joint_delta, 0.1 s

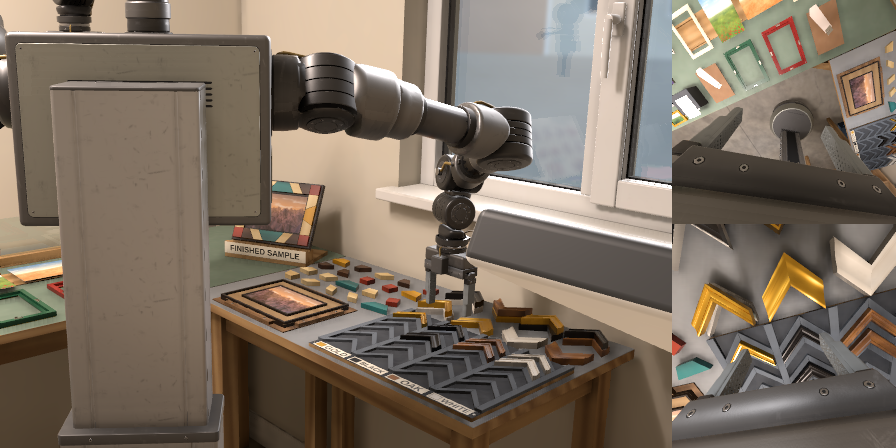R joints 60 66 -85 80 -66 -8 -23, 438 -557 57, 0 0 -100, -82 -57 0, 95. L joints 134 15 -133 76 -74 48 142, 587 235 498, 0 0 -100, 0 -100 0, 110. Torso joints 855. Base. Camera -1146 -184 619, 97 -8 -23, -8 -100 2

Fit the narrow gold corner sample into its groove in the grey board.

R539410497353472523456500 L500500500499500501499500 B500500500
